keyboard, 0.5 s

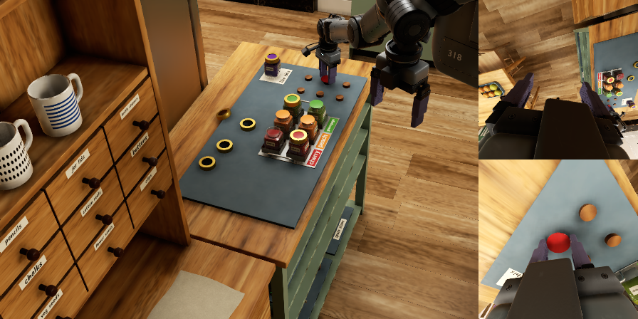R 227 1293 1853, 0 100 0, 46 0 -89, 46. L 266 780 984, 0 100 0, -65 0 76, 94. Base. Camera 1333, -6 67 74, 100 8 0

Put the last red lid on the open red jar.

R> a8 r60 s14 q14 x10
